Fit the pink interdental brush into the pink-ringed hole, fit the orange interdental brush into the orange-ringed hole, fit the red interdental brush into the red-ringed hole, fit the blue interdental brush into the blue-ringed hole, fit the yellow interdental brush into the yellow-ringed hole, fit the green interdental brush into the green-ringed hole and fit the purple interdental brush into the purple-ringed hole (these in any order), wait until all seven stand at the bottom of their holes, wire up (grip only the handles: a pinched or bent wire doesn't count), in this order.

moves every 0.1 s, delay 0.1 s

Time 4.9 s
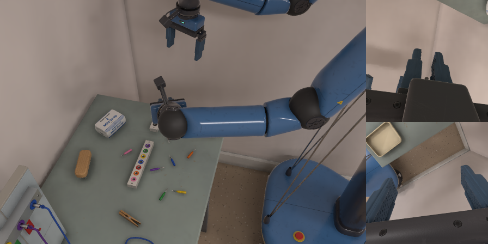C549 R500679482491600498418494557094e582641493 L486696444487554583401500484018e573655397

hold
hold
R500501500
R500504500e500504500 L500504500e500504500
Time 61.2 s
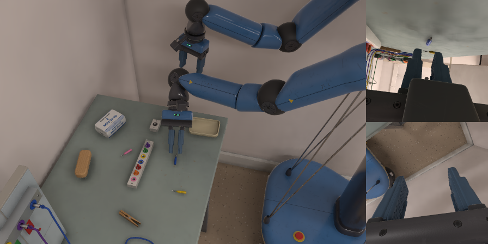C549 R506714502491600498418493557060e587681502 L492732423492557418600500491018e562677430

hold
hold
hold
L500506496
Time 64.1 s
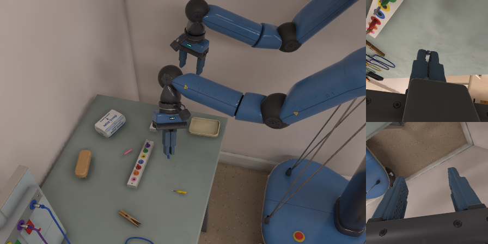C549 R506714502491600498418494557060e587681502 L487728419495584446593525529006e563682419

L490498498513490509500
L490498498513490509500
L491498498513490508500
L490498498513490509500
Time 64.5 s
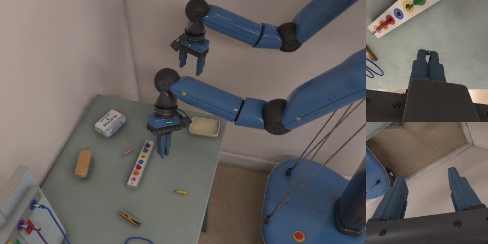C549 R506714502491600498418494557060e587681502 L482727419490592462583529548006e563683415

L490498498513490509500
L490499498513491509500
L490499498513491509500
L490498498512490509500
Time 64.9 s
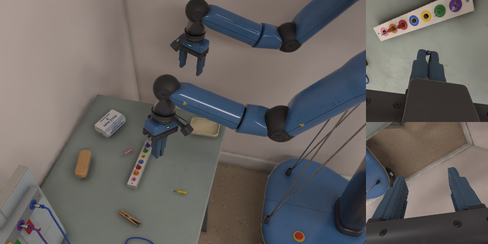C549 R506714502491600498418493557060e587681502 L478726418482596479570528566006e565685410

L491498498512490509500
L492499499513490509500
L491500499513490509500
L492501499513490509500
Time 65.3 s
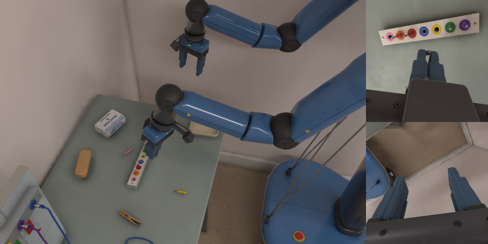C549 R506714502491600498418494557060e587681502 L474726417471595494555522580006e568687406

L492501499513490509500
L492502499513490509500
L492504500513491509500
L493507501513491509500
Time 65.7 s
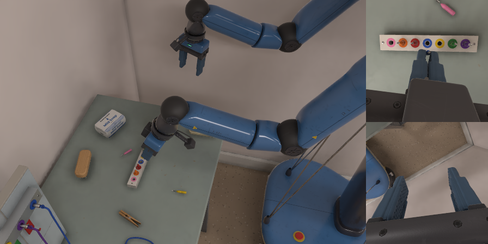C549 R506714502491600498418493557060e587681502 L470726417458591507539511591006e572690403

L493508501512491508500
L496506501507494505500
hold
hold
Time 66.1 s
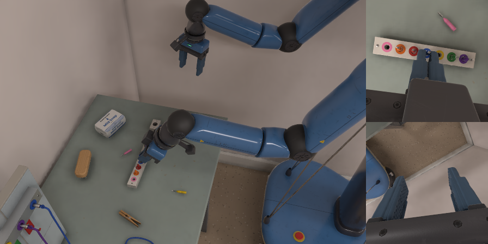C549 R506714502491600498418493557060e587681502 L467729417447584515527500596006e577692401

hold
L501503500
L501506500
L500507500
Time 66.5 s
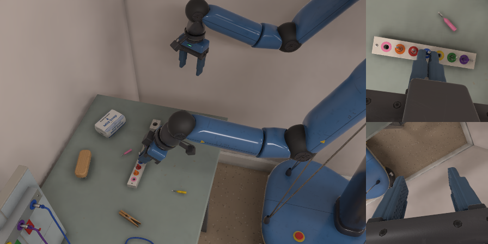C549 R506714502491600498418493557060e587681502 L467731417447583515527500596006e577693401

L500507500
L500507500
L500506500
hold
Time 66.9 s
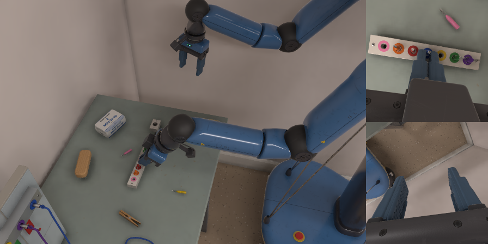C549 R506714502491600498418493557060e587681502 L467734417447583515527500596006e577693401

hold
hold
L501500500500500500514
L501500500500500500507
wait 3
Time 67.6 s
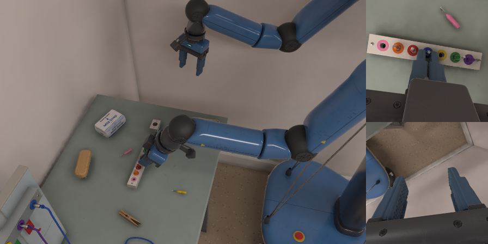C549 R506714502491600498418493557060e587681502 L467734417447583515527500596013e578693401

hold
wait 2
L505489499500492498500
L509480499499485495505
L505479503499482495500
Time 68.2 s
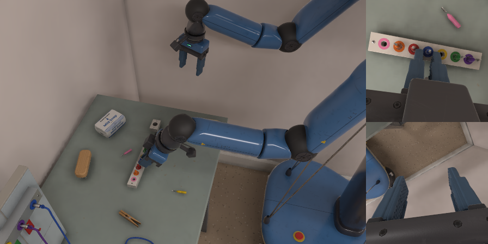C549 R506714502491600498418493557060e587681502 L468733417447584512522499598013e578693401

L497483507498481496500
L490488510498481497500
L486491513498482499500
L484494514497482500500
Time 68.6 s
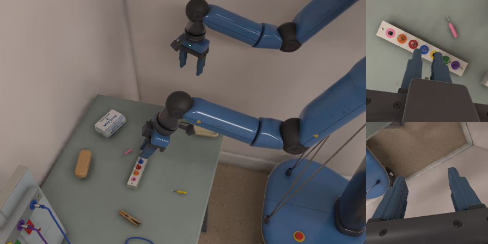C549 R506714502491600498418493557060e587681502 L467725419451587496494501600018e572690406

L482497515497482502500
L481501515497482504500
L482504514497482505500
L484508511498483507500
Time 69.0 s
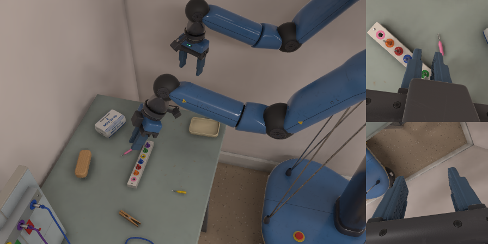C549 R506714502491600498418493557060e587681502 L459724426453586479466505594018e563683414

L487511509498484508500
L491516505498484509500
L495518501498486510500
L498512500499492507500
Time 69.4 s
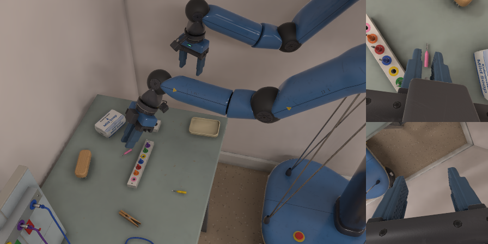C549 R506714502491600498418493557060e587681502 L453729430451579463443503582018e556675421

hold
hold
hold
L498506497
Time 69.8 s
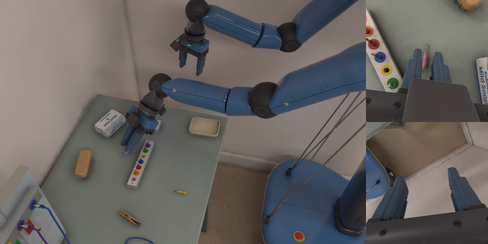C549 R506714502491600498418493557060e587681502 L453733430449575459437500578018e555674423

L496511495
L496510496
L498508498
L500504500
